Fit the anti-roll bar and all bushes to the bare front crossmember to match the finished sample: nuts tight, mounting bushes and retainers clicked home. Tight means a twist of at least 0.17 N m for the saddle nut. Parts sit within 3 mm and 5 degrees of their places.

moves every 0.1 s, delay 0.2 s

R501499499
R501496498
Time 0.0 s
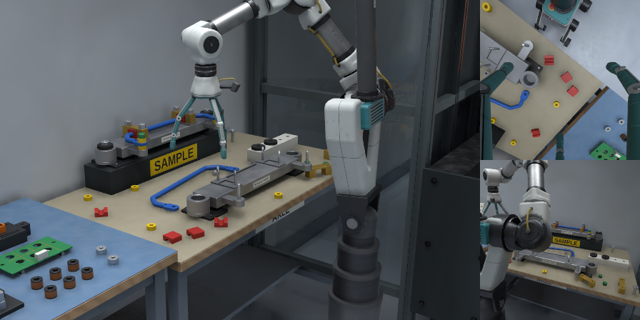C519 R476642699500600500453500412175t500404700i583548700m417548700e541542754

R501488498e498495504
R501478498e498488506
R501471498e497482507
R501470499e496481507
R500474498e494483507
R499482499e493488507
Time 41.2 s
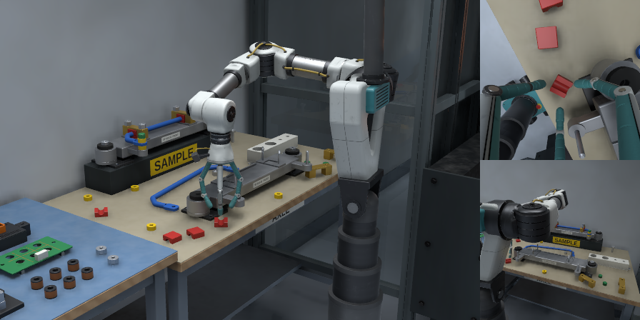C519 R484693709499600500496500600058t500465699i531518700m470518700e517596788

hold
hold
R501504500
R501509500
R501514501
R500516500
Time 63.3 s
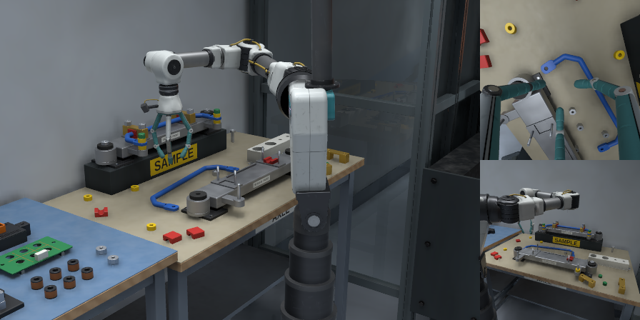C519 R441666748501600501496499600058t500465699i530518699m470517699e503596810

R440510474499488501500
R443521475500491501500
R447532477500493502500e460508468
R452542479e464514469
R455547481
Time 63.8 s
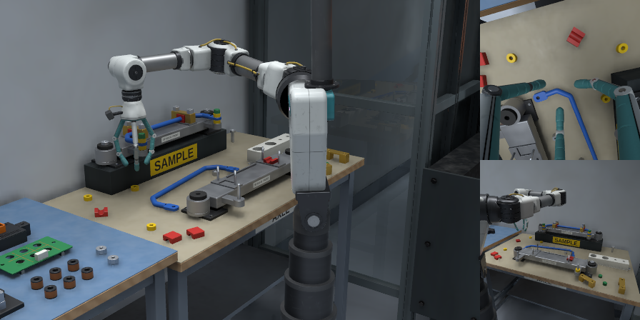C519 R415669736501600500478500597058t500465699i530518699m470517699e480595796

R460548483
R463545484
R471535487
R480525490
R490513495
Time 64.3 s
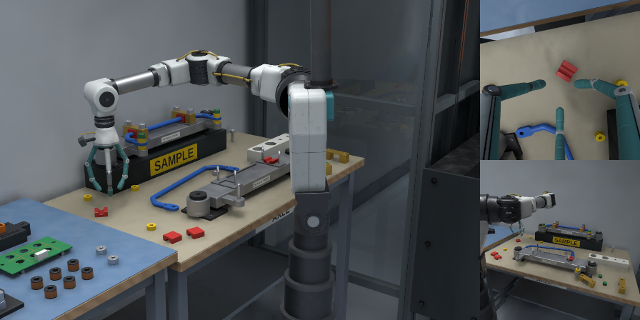C519 R396688728501600500474500597058t500465699i530518699m470517699e466603782

hold
R500500499
hold
hold
hold
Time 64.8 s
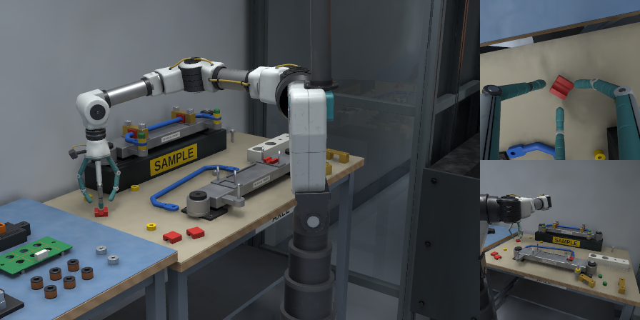C519 R390695726500600500475500597058t500465699i530518699m470517699e462606777

R501503499500501500500
R501508499500502500500
R501514500
R501517500501502500500
R501517500
R501514499
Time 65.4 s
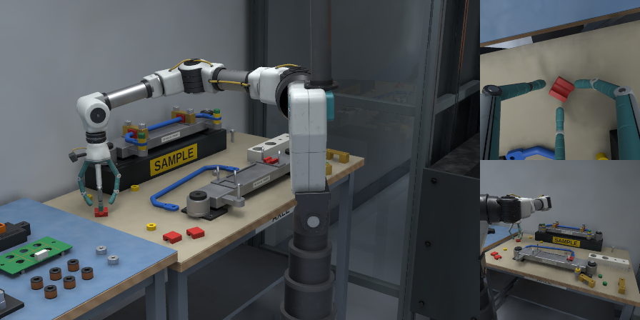C519 R390698726500600500476500597058t500465699i530518699m470517699e462607777

R501508499
R501503499500500500500
hold
Rt500503500i498498500m502499500
Rt500505500i496497500m504498500
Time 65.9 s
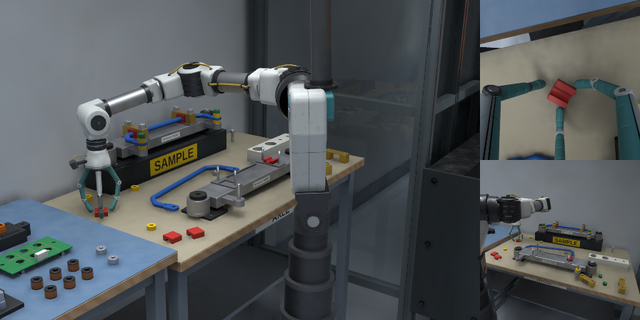C519 R390703726500600500477500597058t500465699i530518699m470517699e461610776

hold
Rt500505500i496498500m504498500
Rt500501500i499500500m501500500
Rt500505499i493496499m506496499
Rt500510497i486492496m513492496
Rt500516495i479488493m521488493
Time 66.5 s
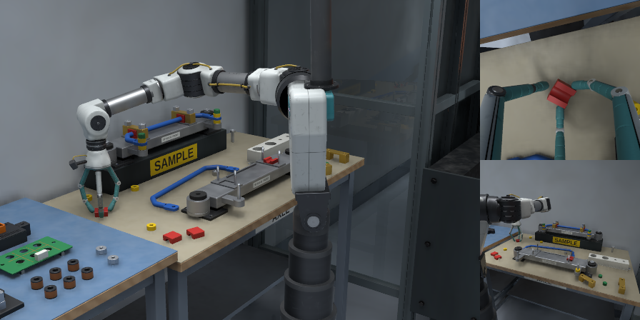C519 R390703726500600500477500597046t500471699i526515700m474515699e461610776

Ri480490493
Rt500492503i500504501m501504501
Rt500491504i500505502m501505502
Rt500490504i500506502
Rt500496501m503503501
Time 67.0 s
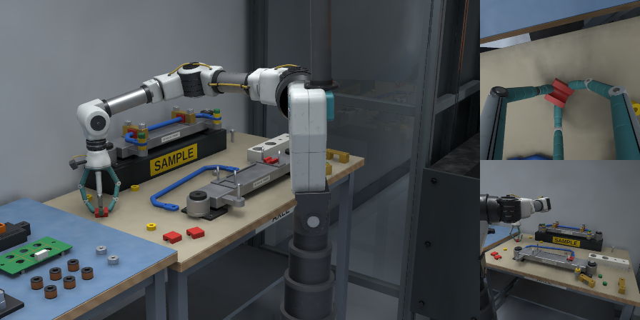C519 R390703726500600500477500597035t500480697i524510698m475510698e461610776

Rt500501500i497502500
Rt500502499m504501499
Ri497500499m504500499
Ri496500499m504499499
Ri496499499m504499499
Ri496499499m505498499
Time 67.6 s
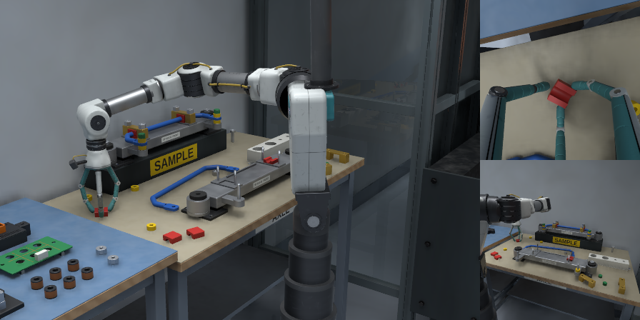C519 R390703726500600500477500597044t500473699i525516700m475515700e461610776

R501495499i495498499
R501488499m505498499
R501473499i495498498m505498499
R501456499
R501441499i494498498m506498498
R501432499
R504432499i494498499e504470503
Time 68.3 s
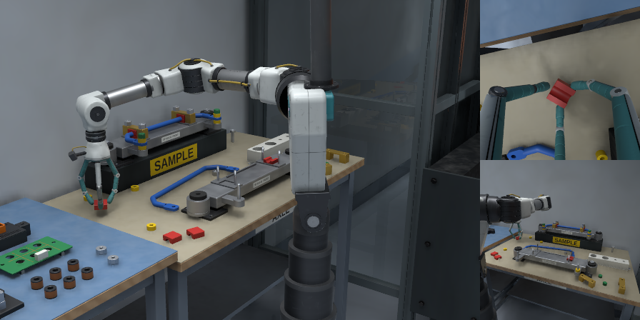C519 R390694726500600500477500597043t500473699i525514699m475514700e462607777

R507437500500502500500m506498499e505472504
R517449503500504500500m507498499e511475511
R529464507500507499500i493499499e519483520
R543478512500510499500e527492530
R555488515500513499500i492499499e534497537
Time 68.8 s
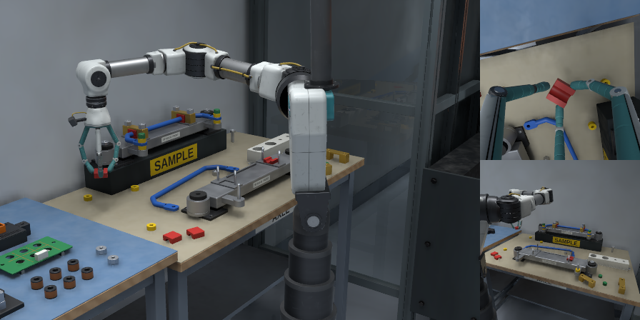C519 R393669727499600500480500598042t500473699i525513699m476513700e464595779

R562495517500515500500m507499499
R566497519500516500500
R568499519500517499500i492499499
R568499519500517499500m508499498
R568499519500517499500
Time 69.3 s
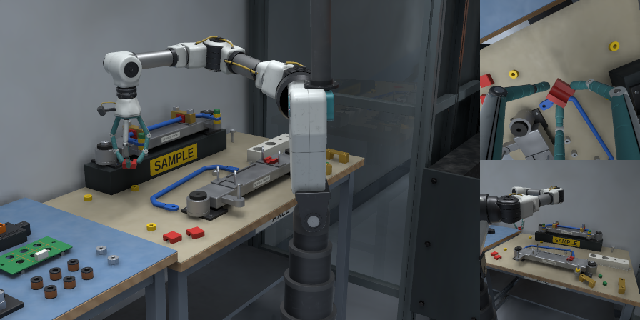C519 R416665735499600500499500600042t500473699i524513700m475513700e479593795

R568498519500517499500i491499498m509499498
R568498519500517499500e558507528
R568499518500517499500m509500498
R568499518500517499500
R569499518500517498500
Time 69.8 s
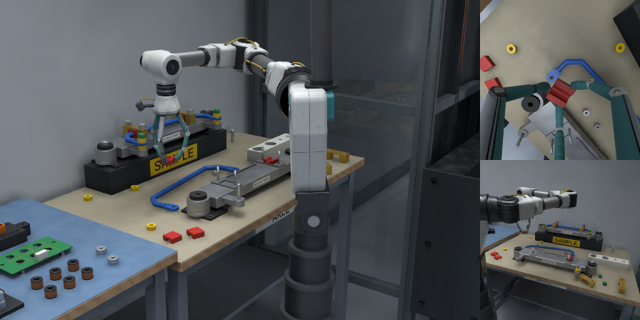C519 R444665744499600500524500597042t500473699i524514700m476513700e501596809

R567498518500516499500i490499498
R566499518500516499500
R561505517500515499500
R555515515500513499500i490498497m510499498
R543528511501510499500
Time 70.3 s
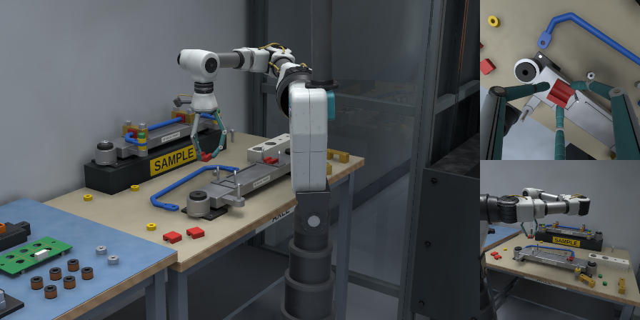C519 R472665752499600500546501589042t500473699i524514700m476514700e528602818

R528541507501507499500e543515497
R515544503i489499498e525509497
R506537501m511498498e514506498
R503524499e509503499
R501512499500500500500
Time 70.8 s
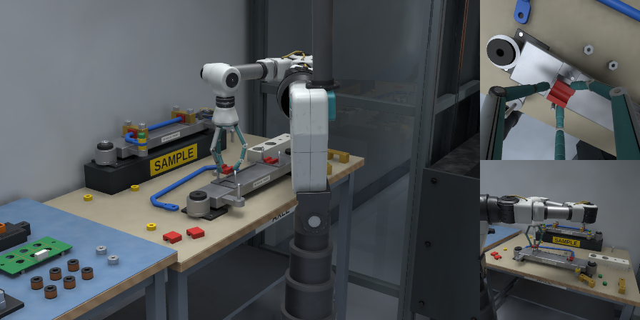C519 R486679757500600500557500582042t500473699i524514699m476514700e549609819

hold
R500500499
hold
Ri488498497m512498497
hold
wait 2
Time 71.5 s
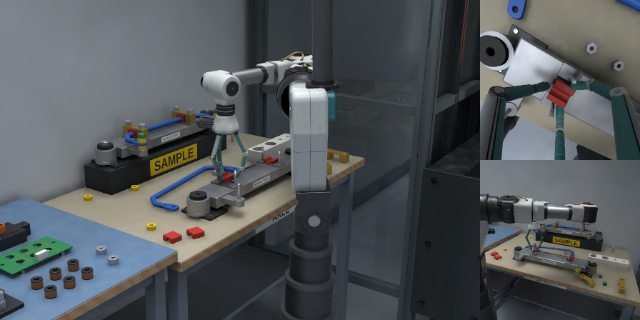C519 R486684757500600500557500582042t500473699i524514699m476514700e549609818

R500498498
hold
hold
Ri487498497m513498497
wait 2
R501504499
R502509500500501500500
R502511500
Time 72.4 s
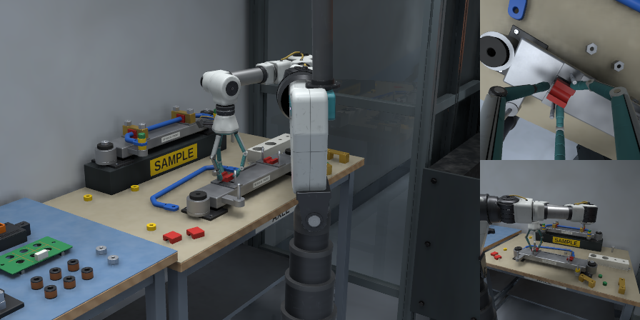C519 R486684757500600500557500582042t500473699i524514699m476514700e549609818

R502510500
R502506500i486497497
R502503500t500497500i489499498m511499497
R502501500t500491500i495503498m505503498
Rt500489500i499505498m501505498
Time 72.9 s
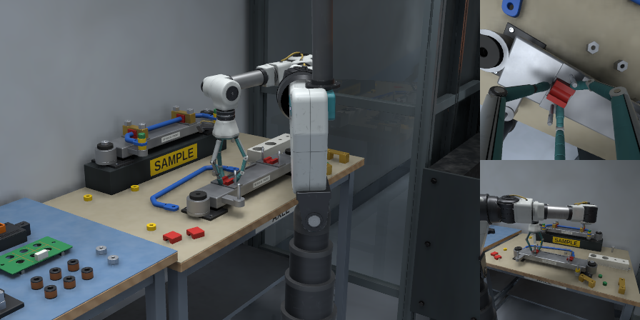C519 R486688758500600500558500582042t500473699i524513699m476514700e550609818

Ri500506498m499506498
Ri501506499m498506499
Ri502505500m496504500
Ri503503501m495502501
Ri505501501m494499502
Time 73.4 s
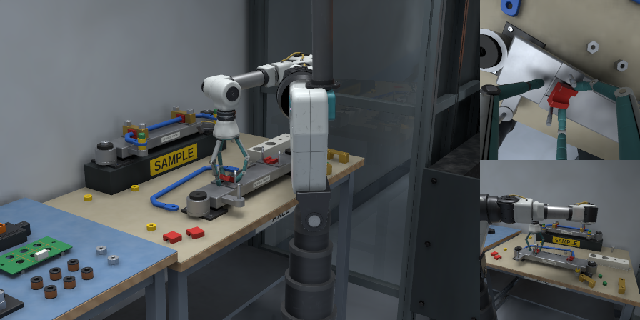C519 R487689758500600500558500582056t500462699i526519698m474520697e550609818

Ri505498501
Ri504498501m497498501
hold
Rm498499500
Ri501500500
hold
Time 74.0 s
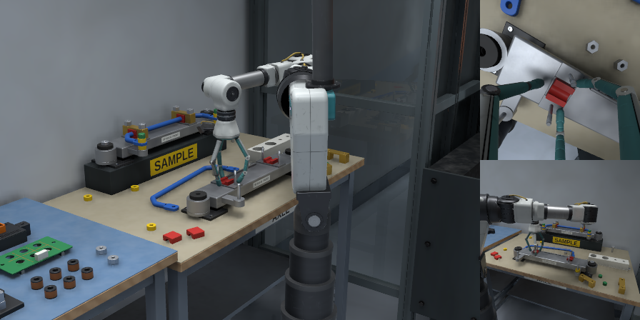C519 R487688758500600500558500582063t500462699i532519699m467519699e550609818

Ri502500500
R501495499
R501489499
R500476499t500505500i495497500m505498500
R500462499t500511500i490494500m510495500
R497454498t500511500i490494500m510495500
R492453498t500504499i495497499m505497499
R482462498t500501500i499500500m501500500
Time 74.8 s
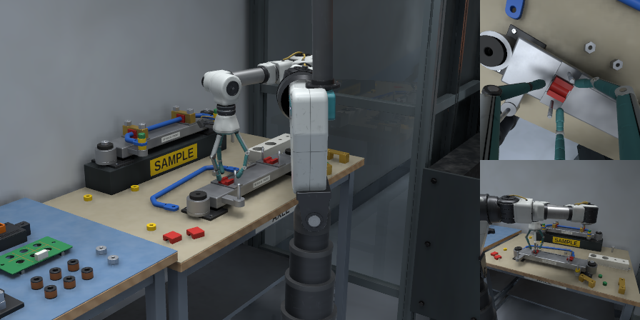C519 R486682758500600500558500582055t500467700i529517699m471517699e551609818

R469474499t500503499i497498499m503498499
R456486500t500510498i489494497m511494497
R444494500500501500500t500501500i499500500m501500500
R436498500t500505499i493496499m507496499
R432499500t500495502i506503503m494503503
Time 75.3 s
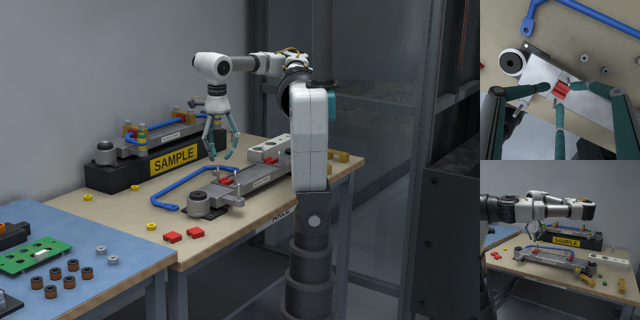C519 R478668758500600500558500582035t500476698i521512698m479512698e540605819

R431499500
R431499500501501501500i505503501
R431499500i502501500m498501500
R431499499
R431499499500501501500
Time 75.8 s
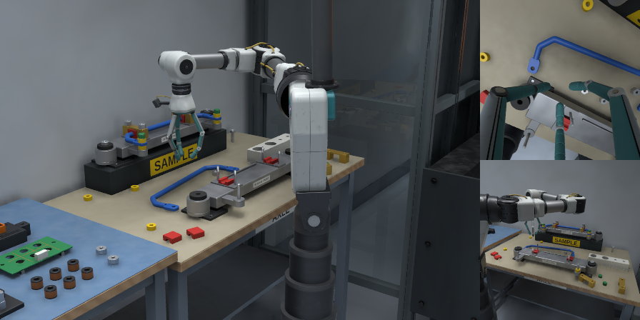C519 R449668758501600500558499581039t500474700i522513700m478513700e516601815

R431498499
R431498500
R431498500
R431499500500501502500e454481469
R432499500
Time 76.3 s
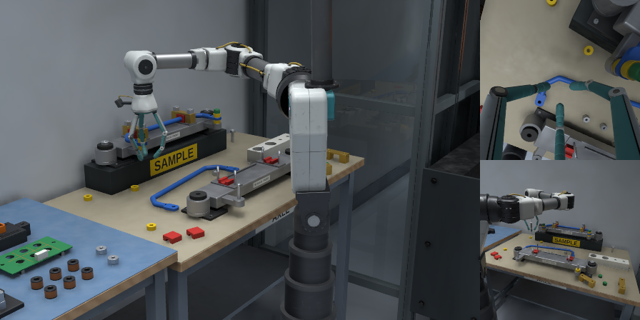C519 R420668757501600500560499580040t500474700i523513699m477513700e493599806

R432498501
R434498501
R438505501501501501500
R444513500
R457525499
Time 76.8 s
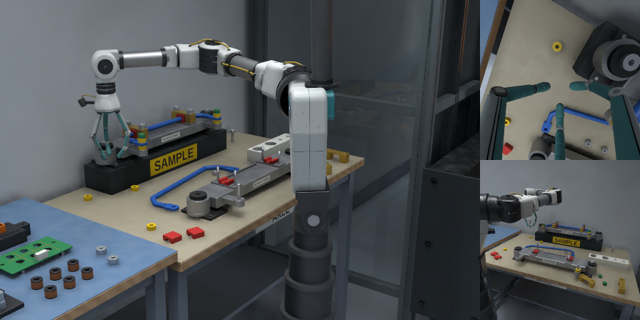C519 R390668757501600499560500580040t500474700i523513699m477513700e473595790

R471539499
R485550500
R495556501
R499552500
R501540499
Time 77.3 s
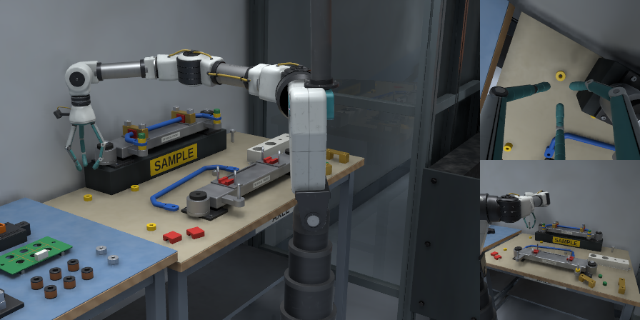C519 R373680757501600500561499579040t500474700i523513699m477513700e460601774

R501524499
R502511499
hold
hold
hold
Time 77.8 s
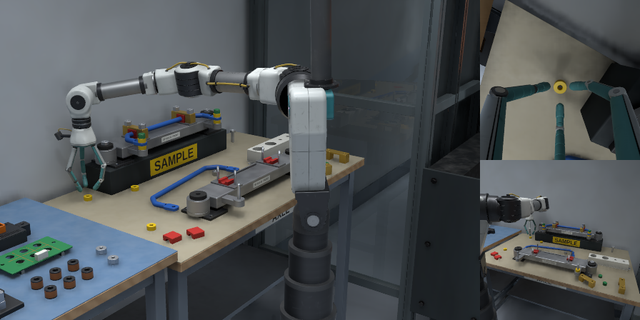C519 R372696757500600500561500579040t500474700i523513699m477513700e460609773

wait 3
R502498499
hold
hold
R502498499
hold
hold
R502503499
R501508499
R501514499
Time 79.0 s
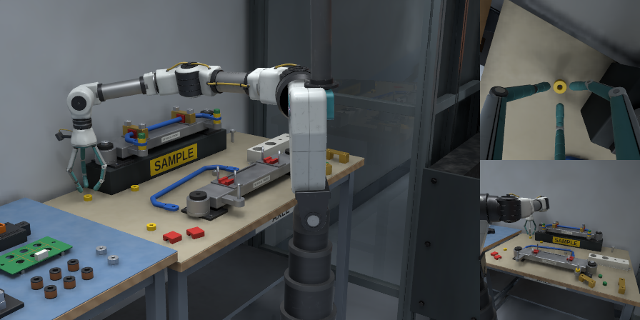C519 R372696758500600500561500579040t500474700i523513699m477513700e460609773

R501517499
R501516498
R502513498500500501500
R502508499
hold
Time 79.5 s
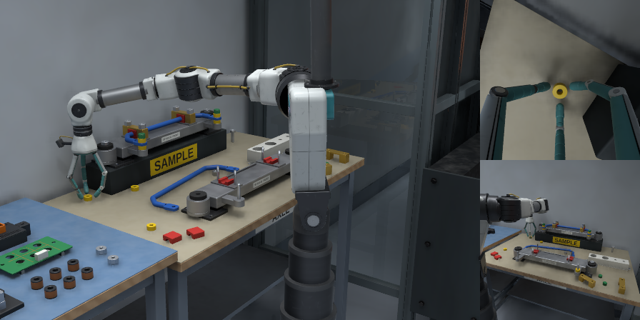C519 R372702757500600500561500579040t500474700i523513699m477513700e459612772

hold
Rt500503500i498499500m503499500
Rt500505500i496498500m505497500
Rt500505500i496498500
Rt500505500i496498500m504497500
Rt500505500i496498500m504497500
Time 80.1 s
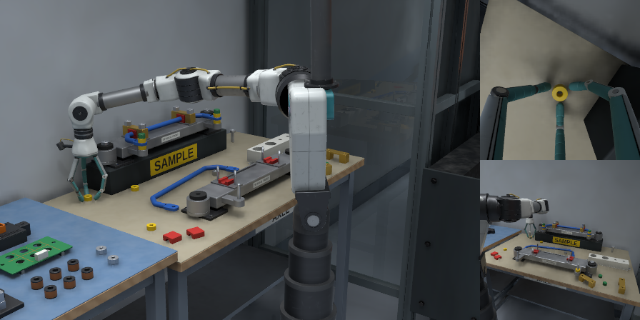C519 R372704758500600500561500579035t500476700i521512699m479512700e460613773

Rt500505500i496498500m504498500
Rt500506500i496497500m505498500
Rt500504499i496497499m504498499
Rt500508497i489493496m510494496
Rt500513495i483490493m517490493
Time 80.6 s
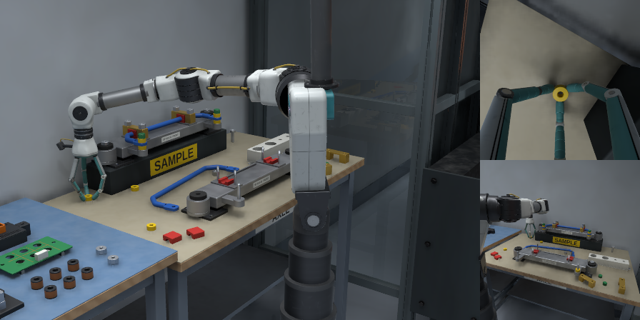C519 R372704758500600500561500579024t500482700i517510700m484509700e460613773

Rt500514495i482489493m517489493
hold
hold
R501492498i483489493
R503485498t500512496
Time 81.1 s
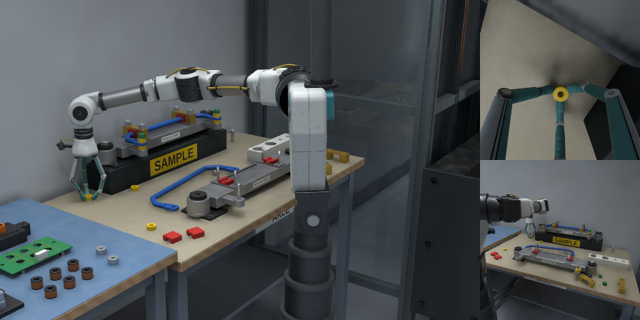C519 R372704758500600500561500579021t500484699i516510699m486508699e460613773

R508476497
R515470496
R520467496
R523465495e513479520
R524465494
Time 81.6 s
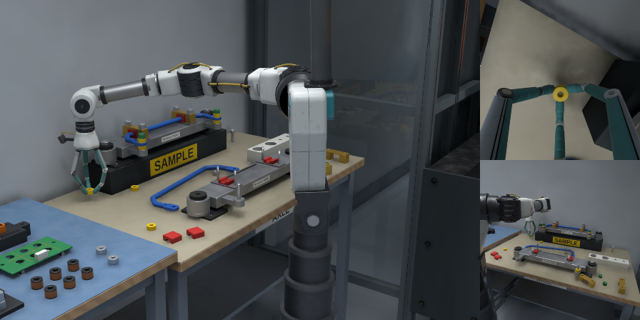C519 R375697757499600500561500579021t500484699i516510699m485508699e461610776

R525465493
R525465493
R525465494m517491493
R524465494
R524466494
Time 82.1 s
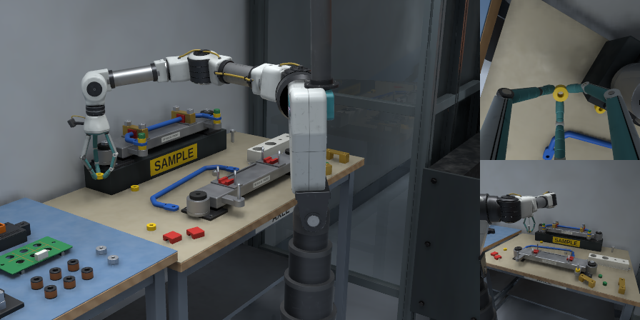C519 R384683755499600500561500579021t500484699i516510699m485508699e468601785

R524465493
R524466494
R525465493
R525466494
R525465493
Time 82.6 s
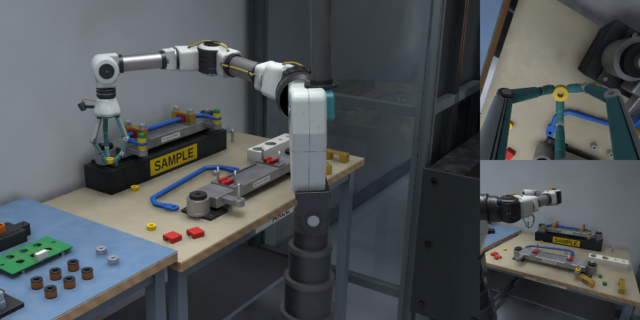C519 R394669753499600500561501579021t500484699i516510699m486508699e475595791

R524465494
R524465493
R523466494
R521471494
R516477495
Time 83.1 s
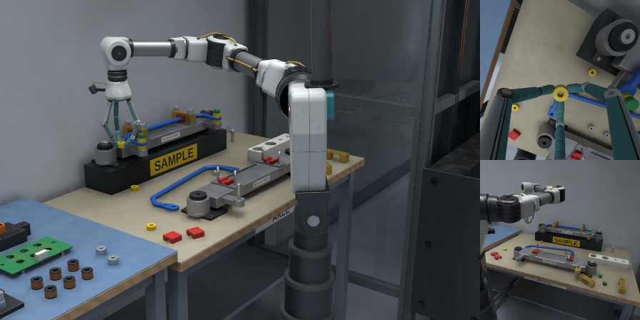C519 R404655751499600500561501579021t500484699i516510699m486508699e481590796

R510486497
hold
R502497499500500499500
hold
hold
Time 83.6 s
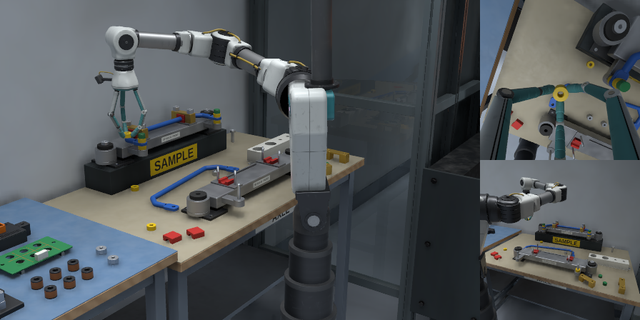C519 R409648750499600500561500579021t500484699i516510699m486508699e484588798

hold
hold
hold
R501500498
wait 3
R501498499
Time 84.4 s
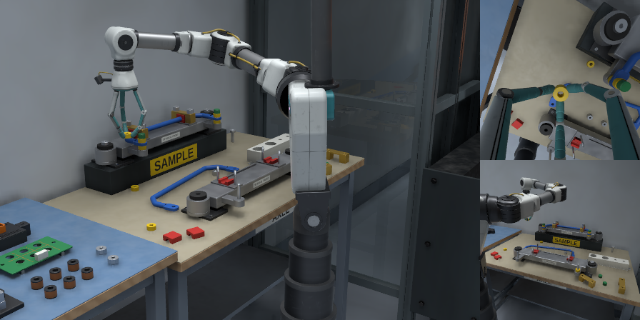C519 R409648750500600500561500579021t500484699i516510699m486508699e483588797

hold
B500500499
B497497491
Ri483488493 B492490477
B486483460
B480477445
B476473434
B474471429
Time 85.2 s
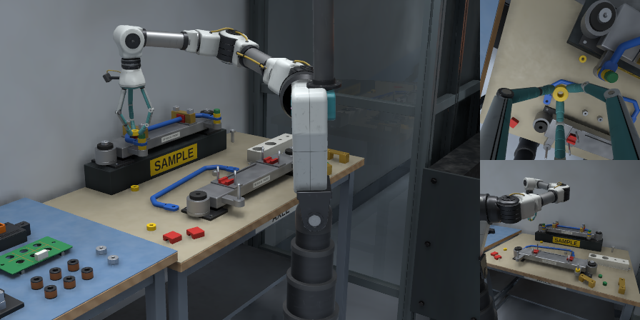C519 R416648760500600501565499576021t500484699i516509699m486508699e494588805

B474471428
B475473431
B478477439
B482482452
B488488468
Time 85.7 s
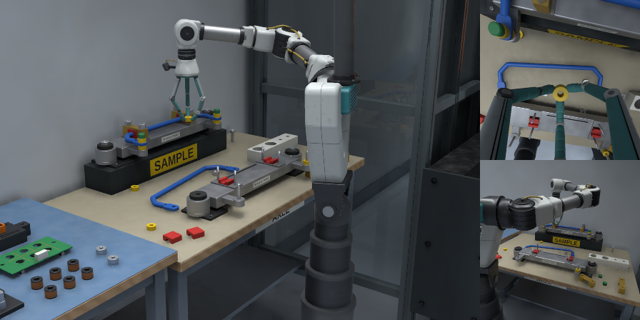C519 R456648805500600499582500557021t500484699i516509699m486508699e541588828

hold
hold
hold
Ri482489493m515490494
hold
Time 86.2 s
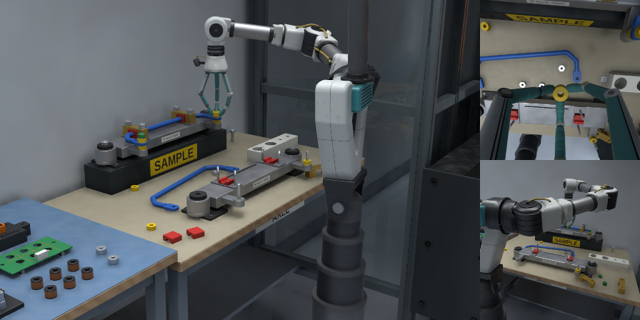C519 R474648818500600500587500549021t500484699i516509699m486508699e561588832

hold
hold
hold
hold
hold
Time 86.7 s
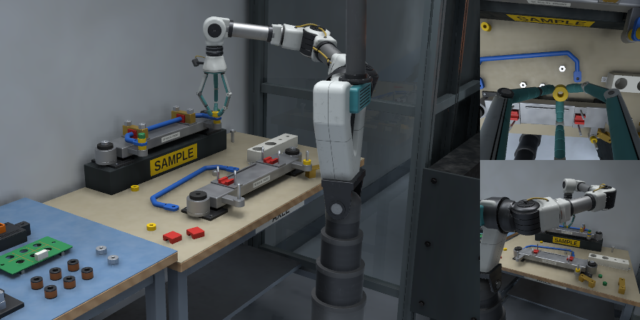C519 R474648818500600500587500549021t500483699i516509699m486508699e561588833

R502499491
R505499482
R509498465
R512498449
R515498437
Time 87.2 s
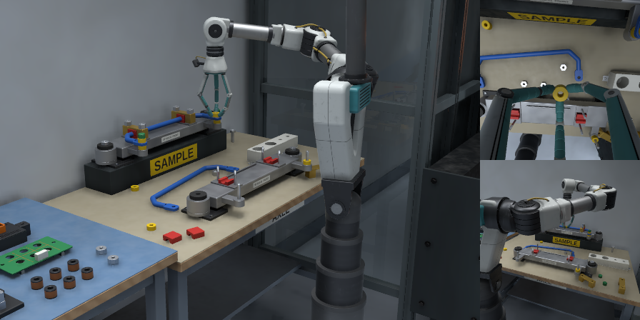C519 R475648815500600500587500549021t500483699i516509699m486508699e561588833

R516499431
R517499429e490494496
R517499428
R518498427
R517499427
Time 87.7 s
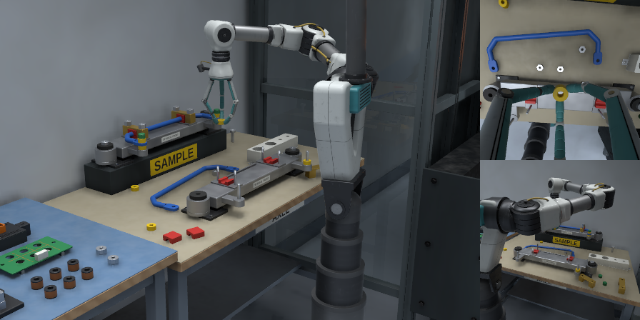C519 R481648789500600501587500549021t500483699i516509699m486508699e559587832

R518502428
R517507430
R517517432e468497486
R516527435e465499483
R515537440e463505481
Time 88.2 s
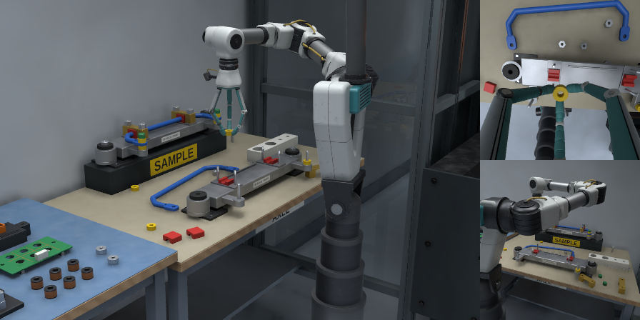C519 R489650760500600501587500549021t500483699i516509699m486508699e548583827

R514544444
R512546449
R512543452
R510534462
R507524472
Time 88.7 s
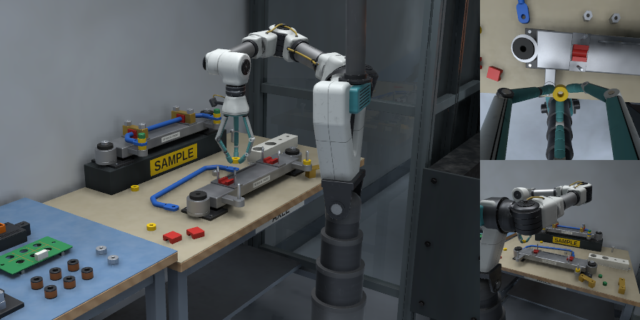C519 R495666736500600501587500549021t500483699i516509699m486508699e531585818

R504512485
hold
hold
hold
hold
